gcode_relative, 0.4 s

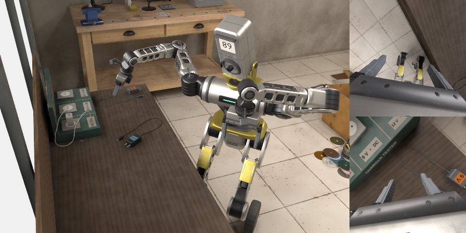R 93 -624 881, 11 -39 -92, -97 -24 -1, 68. L 387 115 1010, 0 0 -100, 0 -100 0, 110. Base. Camera 1377 303 1760, -76 -35 -56, -43 90 2

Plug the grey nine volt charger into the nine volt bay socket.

T1 G91 G1 X-37.2 Y-5.5 Z-2.3 A13.9 B3.8 C9.2 S67.5
